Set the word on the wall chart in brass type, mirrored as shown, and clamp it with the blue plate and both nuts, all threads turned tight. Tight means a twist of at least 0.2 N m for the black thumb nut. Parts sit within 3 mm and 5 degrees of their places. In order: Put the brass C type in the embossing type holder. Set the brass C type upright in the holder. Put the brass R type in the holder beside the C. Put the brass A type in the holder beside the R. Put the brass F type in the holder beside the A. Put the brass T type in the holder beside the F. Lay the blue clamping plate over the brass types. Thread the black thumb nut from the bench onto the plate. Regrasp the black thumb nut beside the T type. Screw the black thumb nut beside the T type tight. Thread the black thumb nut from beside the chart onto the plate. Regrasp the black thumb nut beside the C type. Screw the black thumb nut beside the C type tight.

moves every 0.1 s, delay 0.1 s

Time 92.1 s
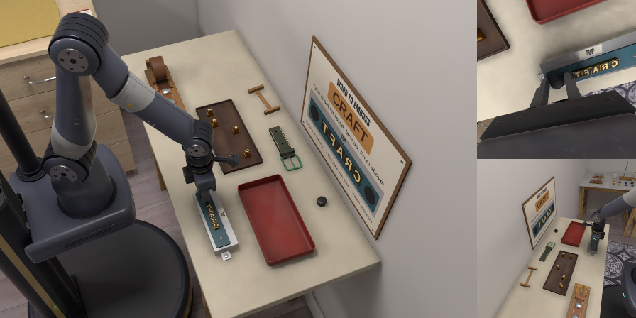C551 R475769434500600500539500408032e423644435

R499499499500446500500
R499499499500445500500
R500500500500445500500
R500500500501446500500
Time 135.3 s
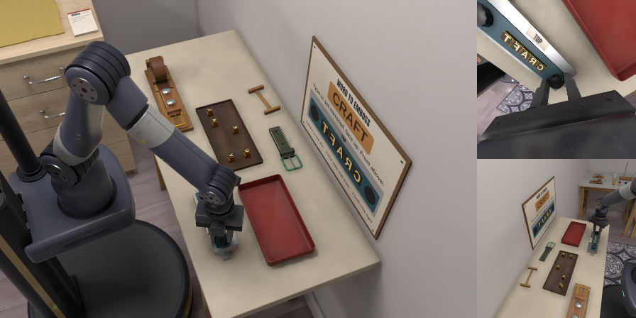C551 R488769400500600500600500498032e433649421

R500500500500445500500
R500500500500445500500
R499500500500446500500
R499499500500445501500
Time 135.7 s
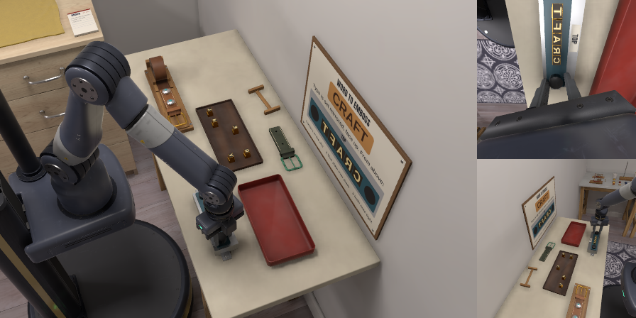C551 R488769400500600500562500579032e433649421

R500499500500445501500
R500500500500444500500
R499500500500445500500
R499499500500445500500
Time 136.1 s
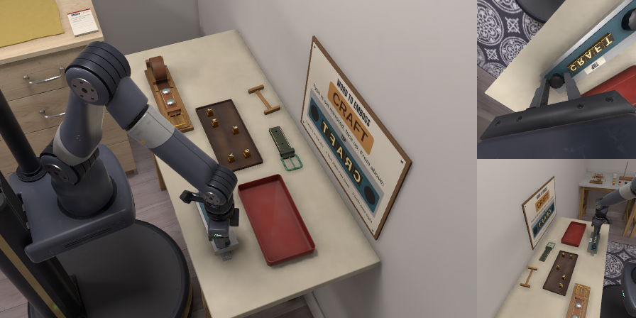C551 R488769400500600500484500599032e433649421

R500499500500446500500
R500500500500445500500
R500500500500444500500
R500500500500446500500
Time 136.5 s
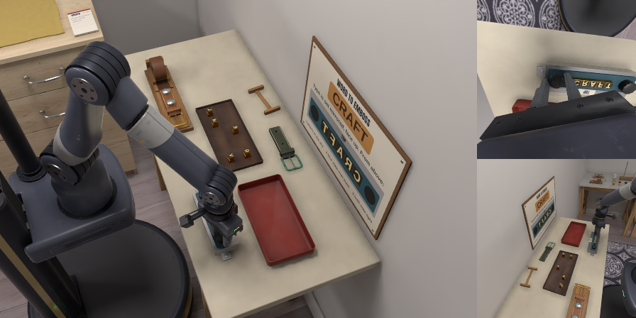C551 R488769400500600500417500556032e433649421

R499500500500445500500
R499500500500445500500
R500499500500445500500
R500499500500445500500
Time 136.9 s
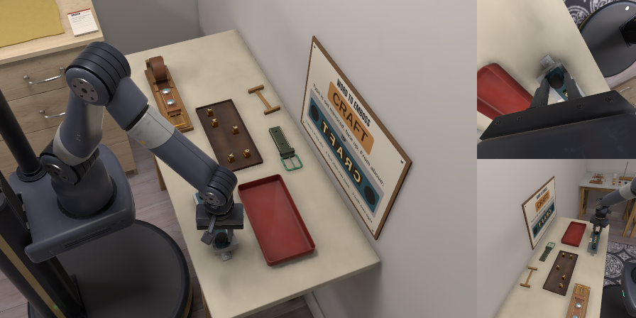C551 R488769400500600500401500487032e433649421

R499500500500447500500
R499500500500457500500
R500500500500469500483
R500500500500484500500
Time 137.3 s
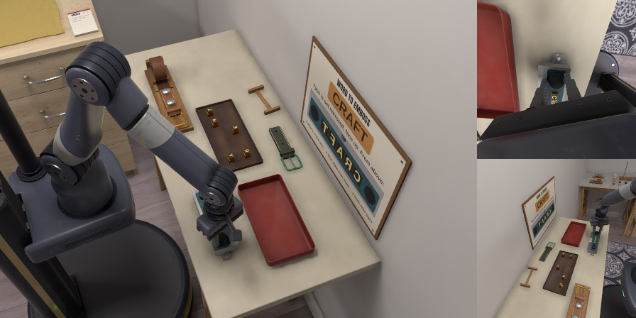C551 R488769400499600500433500426032e433649421

R500499500500498500500
R500499501500511499500
R500499501500523499500
R500499501500537500500
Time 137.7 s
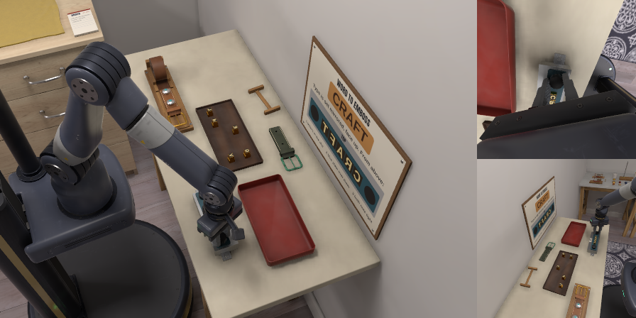C551 R488769400500600500427500431026e433649421

R500499501500549500500
R500499501500555500500
R500499501500556500500
R500499501500556500500
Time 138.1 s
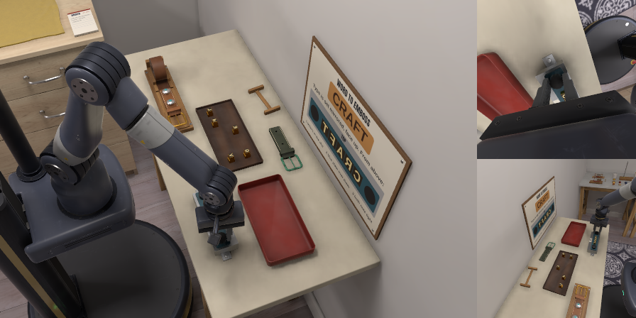C551 R488769400500600500401500490026e433649421

R500499501500556500500
R500499501500556500500
R500499501500556500500
R500499501500555499500
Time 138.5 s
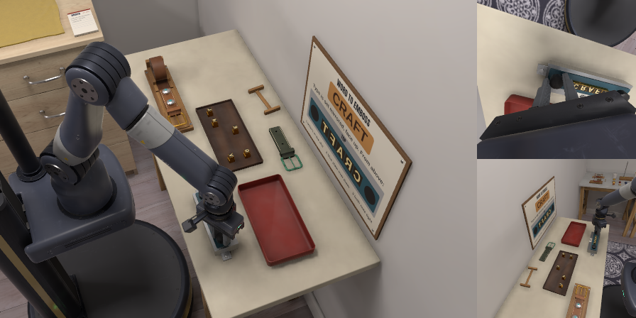C551 R488769400499600500433500574026e433649421

R500499501500555499500
R500499501500557500500
R500499500500556500500
R501499500500556499500
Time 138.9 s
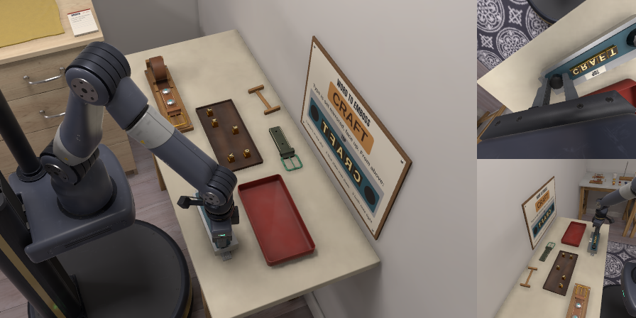C551 R488769400499600500507500600026e433649421

R501499500500556499500
R501499500500555499500
R500499500500555500500
R500499500500555500500
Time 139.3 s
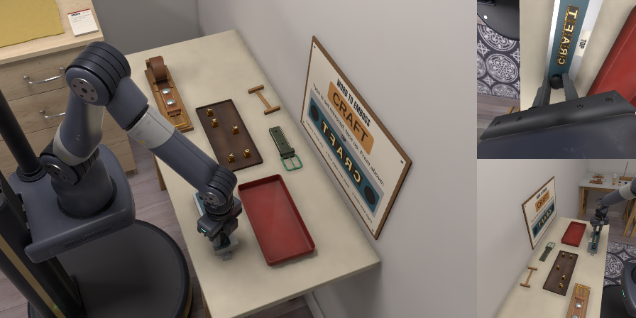C551 R488769400500600500572500570026e433649421

R500499500500555499500
R500499500500555499500
R500499500500555500500
R500499500500555500500
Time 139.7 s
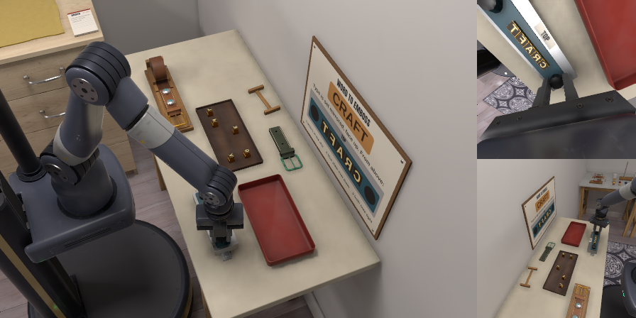C551 R488769400500600500599500485026e433650421

R500500500500555500500
R500499500500555500500
R500499500500555500500
R500499500500555500500
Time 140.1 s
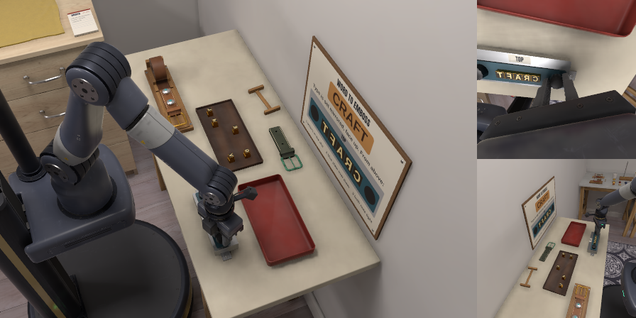C551 R488769400500600500556500417026e433650421

R500499500500553500500
R500499500500544500500
R500499500500531500500
R500499500500517500500
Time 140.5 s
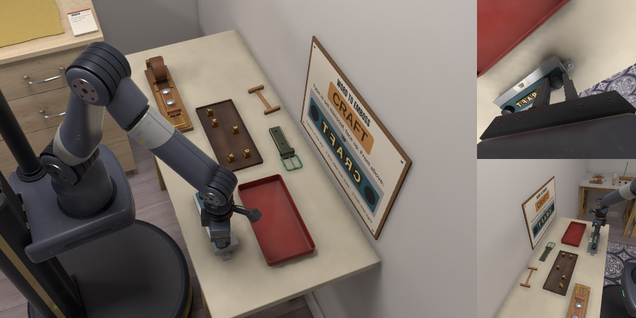C551 R488769400500600500495500400026e433650421

R500499500500506500500
hold
hold
R500499500500501500510
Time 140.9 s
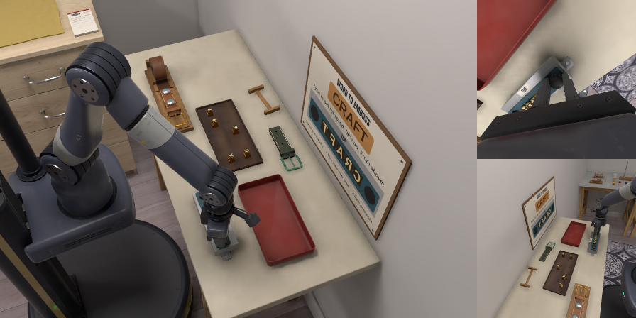C551 R488769400500600500490500401026e433650421

R500499500500500500506
R499500500500489500500
R499500501500475500500
R499500501500460500500
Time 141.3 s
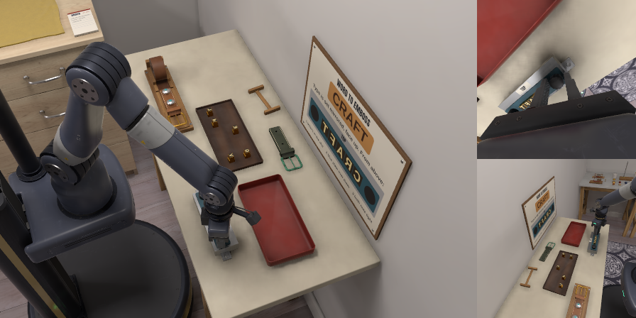C551 R488769400500600500507500400032e433650421

R499500500500450500500
R500500500500446500500
R500499500500445500500
R500499500500444500500
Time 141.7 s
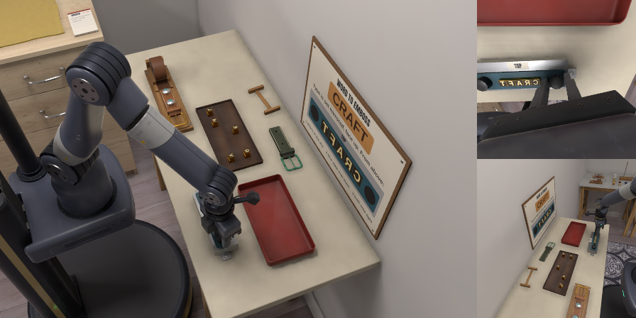C551 R488769400500600500574500433032e433650421

R499500500500444500500
R499500500500445500500
R500500500500445500500
R500499500500445500500
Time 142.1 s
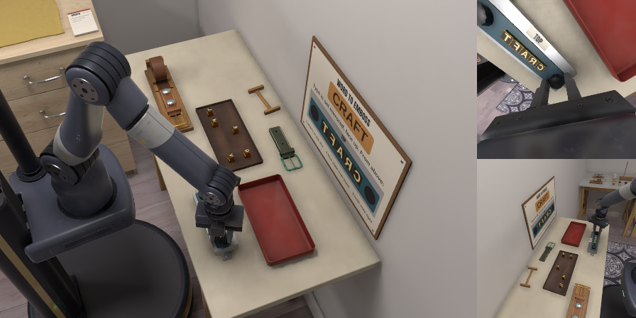C551 R488769400500600500599500510032e433649421

R500499500500446500500
R499500500500445500500
R500500500500445500500
R500500500500445500500
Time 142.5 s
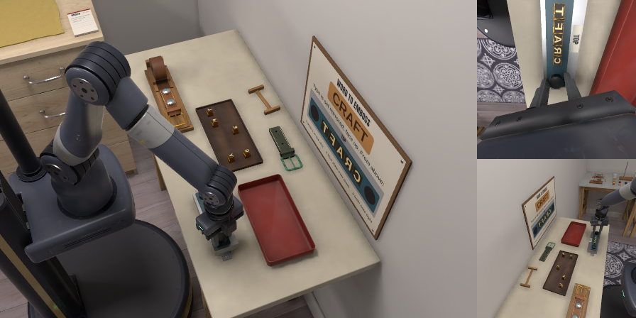C551 R488769400500600500561500580032e433649421

R500499500500445500500
R499499500500445500500
R499499500500446500500
R499500500500445500500
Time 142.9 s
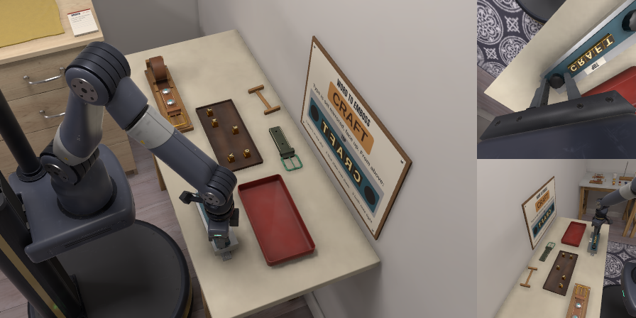C551 R488769400500600500494500600032e433649421

R500500500500444500500
R500500500500445500500
R500500500499445500500
R500500500499445500500
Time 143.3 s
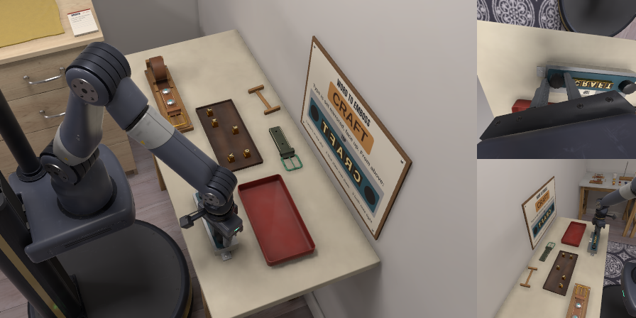C551 R488769400500600500417500555032e433650421

R500499500500445500500
R499499500500445500500
R499500500500445500500
R500500500500446500500
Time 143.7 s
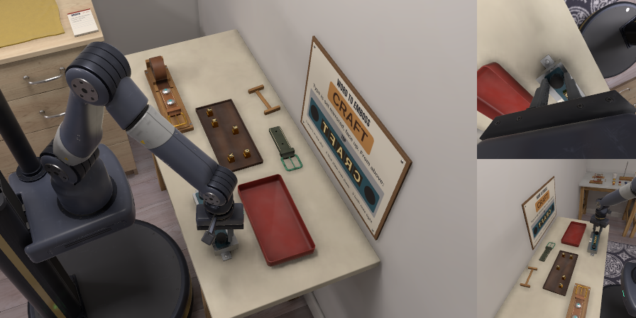C551 R488769400500600500403500476032e433650421

R500500500500447500500
R499499500500456500500
R499499500500468500483
R500500500500484500500
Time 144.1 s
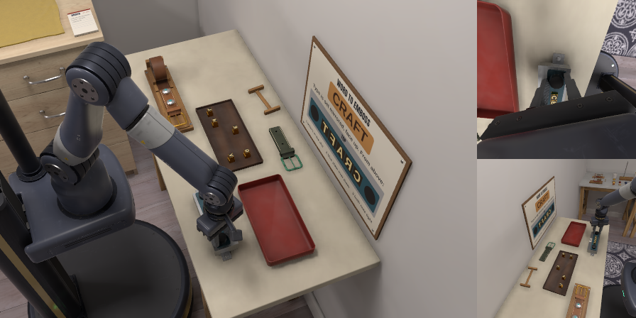C551 R488769400500600500434500425032e433650421

R500500500500498500500
R500500500500511500500
R500500500500523500500
R500500500500537500500
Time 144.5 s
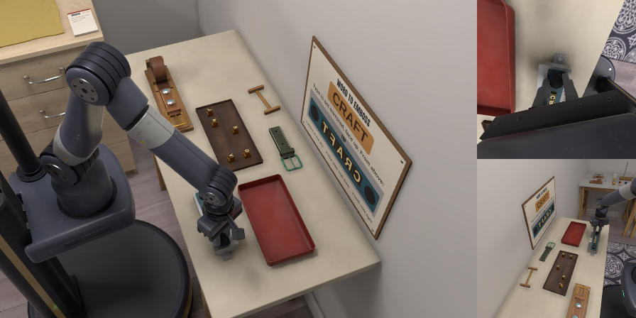C551 R488769400500600500428500431026e433650421

R500500500500549500500
R500500500500554500500
R500500500500555500500
R500500500500555500500
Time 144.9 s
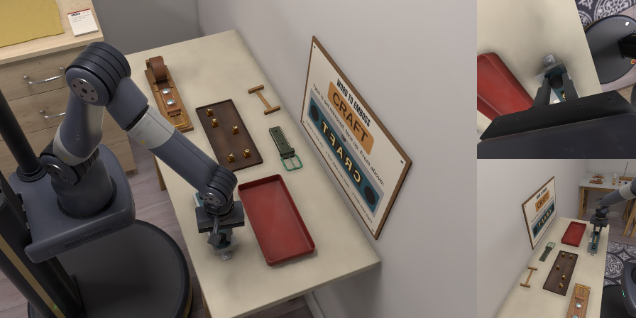C551 R488769400500600500400500500026e433650421

R500500500500555500500
R500500500500554500500
R500500500500555500500
R500500500500556500500
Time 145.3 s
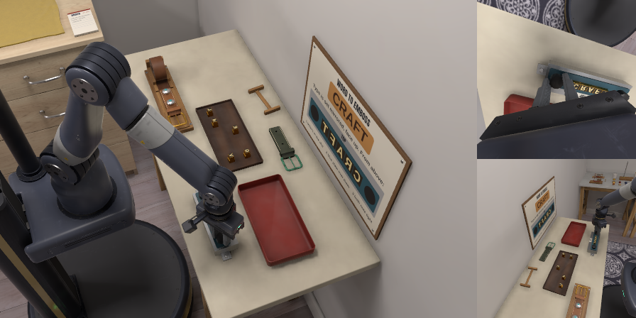C551 R488769400500600500432500574026e433650421

R500500500500555500500
R500500500500554500500
R500500500500555500500
R500500500500555500500
